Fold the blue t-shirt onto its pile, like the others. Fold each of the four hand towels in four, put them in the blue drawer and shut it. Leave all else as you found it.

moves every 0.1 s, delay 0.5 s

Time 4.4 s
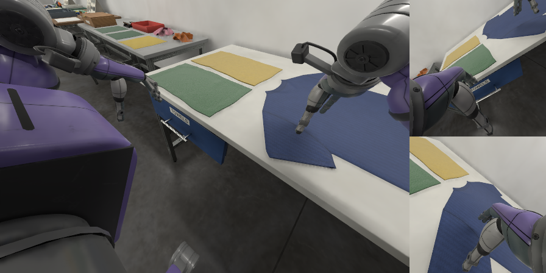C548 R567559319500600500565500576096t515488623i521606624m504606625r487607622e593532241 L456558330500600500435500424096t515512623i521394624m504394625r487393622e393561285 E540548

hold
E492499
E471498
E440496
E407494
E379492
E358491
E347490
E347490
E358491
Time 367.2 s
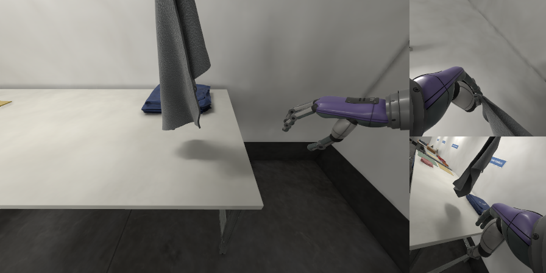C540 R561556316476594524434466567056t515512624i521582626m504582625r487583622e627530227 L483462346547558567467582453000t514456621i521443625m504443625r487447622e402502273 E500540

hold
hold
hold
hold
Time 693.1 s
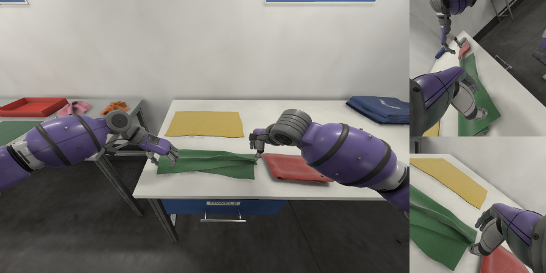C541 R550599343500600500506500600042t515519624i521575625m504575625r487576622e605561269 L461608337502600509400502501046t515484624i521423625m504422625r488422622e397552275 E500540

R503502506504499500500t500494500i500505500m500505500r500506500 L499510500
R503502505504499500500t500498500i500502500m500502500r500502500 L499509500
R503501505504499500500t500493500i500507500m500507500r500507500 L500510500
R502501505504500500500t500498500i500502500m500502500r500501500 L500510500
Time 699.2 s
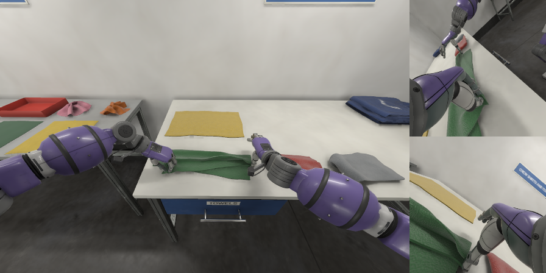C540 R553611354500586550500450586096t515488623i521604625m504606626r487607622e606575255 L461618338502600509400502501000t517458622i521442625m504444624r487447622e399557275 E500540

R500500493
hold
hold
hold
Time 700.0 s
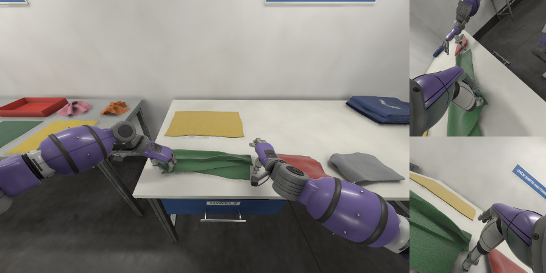C540 R553611347500586550500450586096t515488623i521604625m504606626r487607622e609574251 L461618338502600509400502501000t517458622i521442625m504444624r487447622e399557275 E500540

R499495513
R498498513
R499500513
R499501512
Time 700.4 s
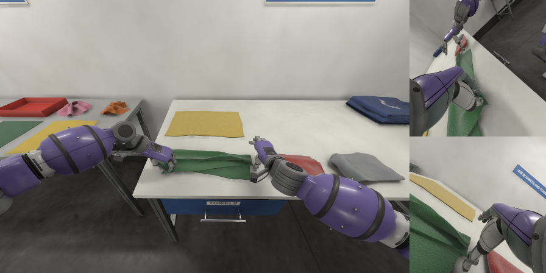C540 R553609350500586550500450586096t515488623i521604625m504606626r487607622e608573253 L461618338502600509400502501000t517458622i521442625m504444624r487447622e399557275 E500540

R499503508
R499505504
R500507501
R500508501
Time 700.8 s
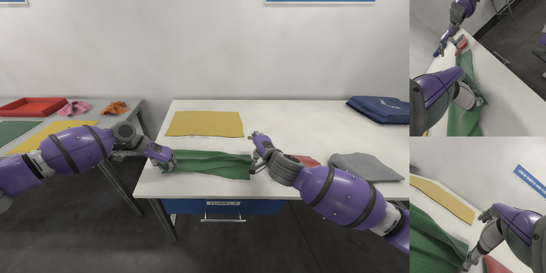C540 R552607356500587550500450587096t515488623i521604625m504606626r487607622e606574257 L461618338502600509400502501000t517458622i521442625m504444624r487447622e399557275 E500540

R500508501
R500507502
hold
R501503500
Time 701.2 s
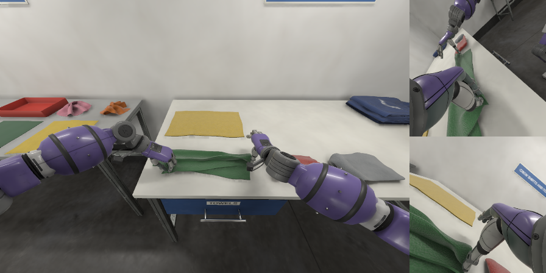C540 R552609358500586550500450586096t515488623i521604625m504606626r487607622e605575258 L461618338502600509400502501000t517458622i521442625m504444624r487447622e399557275 E500540

R501503497
R501503493
R501503491t499499500
R502503491e505497495
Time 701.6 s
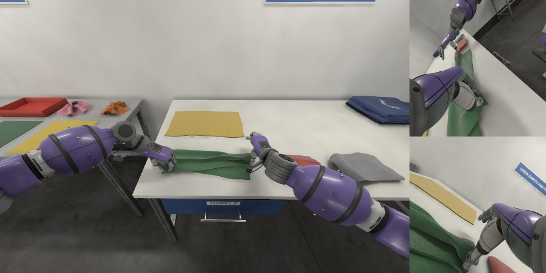C540 R552611358500587550500450587096t515487623i521604625m504606626r487607622e604576258 L461618338502600509400502501000t517458622i521442625m504444624r487447622e399557275 E500540

R501502490
R501502490t499494498
R501503490t499494498
R501503490t499494498
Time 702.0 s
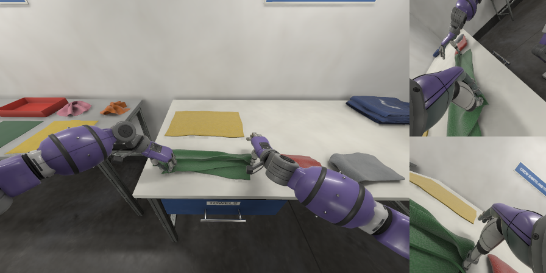C540 R552611356500587550501450587096t516491624i521604625m504606626r487607622e605576256 L461618338502600509400502501000t517458622i521442625m504444624r487447622e399557275 E500540

R500503490t499494498
R500502490t499493498
R501503493
R501503497t500494498
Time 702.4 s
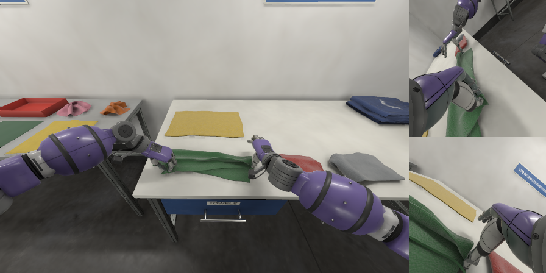C540 R553611352500586550500450586096t515490624i521604625m504606626r487607622e607575254 L461618338502600509400502501000t517458622i521442625m504444624r487447622e399557275 E500540

hold
hold
R501502500
R502497500 L500501500
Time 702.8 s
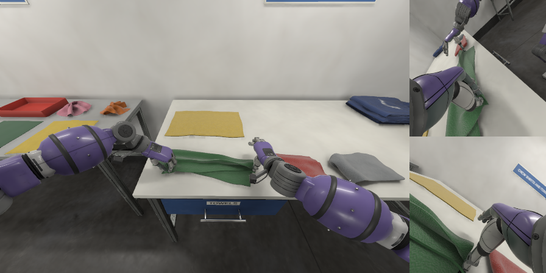C540 R553611349500586550500450586096t515488623i521604625m504606626r487607622e608575252 L461618338502600509400502501000t517458622i521442625m504444624r487447622e399557275 E500540

R504491500 L500500500
R505487500t499498499 L500498500
R505484500t500503501 L500496500
R504482497t500504502 L501489501
R503480495 L502480502e498489503
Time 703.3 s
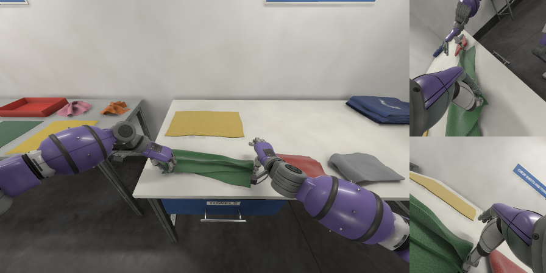C540 R553611348500587550501450587096t515485622i521604625m504606626r487607622e609574252 L461618338502600509400502501000t517458622i521442625m504444624r487447622e399557275 E500540

R504478494t500502501 L503476502
R504478494 L503475502
R503479494e507485500 L502477502
R503478495 L502476502
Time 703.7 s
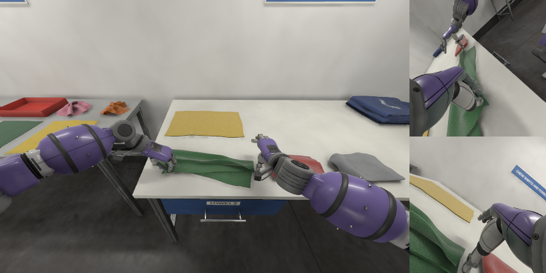C541 R555604348500587550500450586096t515486622i521604625m504606626r487607622e611571251 L461616337502600509400502500000t517458622i521442625m504444624r487447621e399556275 E500540

R503478495 L502476502
R504480494t500502501i500501500m500498500r500498500 L503476502
R501487495501502504500 L506474504499499499500
R499495498502504508500t500503501i500499501m500498500r500497500 L510471505499498499500
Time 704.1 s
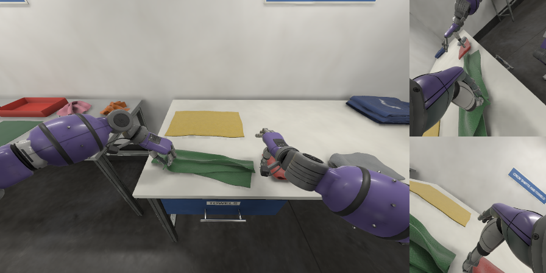C541 R557595345500586550500450586096t515487623i521604625m504606626r487607622e614565250 L462606338502600509400502500000t517458622i521442625m504444624r487447621e398551276 E500540

R497500499502504510500t500505501i500497501m500498500 L511470506499498498500e505487508
R497500499502504510500t500502501 L512470506499498498500e506485509
R497499499502505510500t500504501i500499500m500500499r500498499 L511471506499497498500
R497500498502505510500t500508502i500498501m500499500r500496499 L511470506499497498500
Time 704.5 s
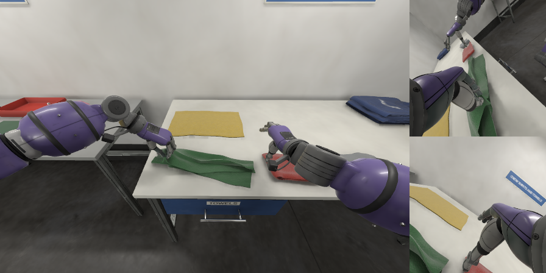C540 R558587343499586551503449586096t515489624i521604625m504605626r487606622e617561249 L464595340502600509400502500000t517458622i521442625m504444624r487447621e398548278 E500540

R497500498503505510500t500501500i500499500m500497500 L512470506499498498500
R496500498503504510500t500504501i500501500m500498501r500497500 L512471506499498498500
R496500498502504510500t500497499i500502499m500498500 L512470506499497498500
R497500498502505510500t500501499i500497499m500496500r500497500 L511470506498497498500
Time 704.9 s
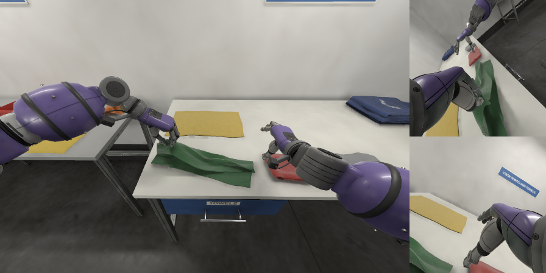C541 R556587343490584554516448584094t515493624i521601626m504603625r487603622e616563248 L468582342505600507400505496000t517458622i521442625m504444624r487448621e400542281 E500540

R497500498502505510500e498506498 L511470506499498498500
R497500499503505509500t500502500i500496500m500496500r500497500 L511471506499498498500
R497500499503505510500t500502500m500499500 L511470506499497498500e510484507
R497500498502504510500t500508501i500495501m500497500r500497500 L511470506499497498500e510483506
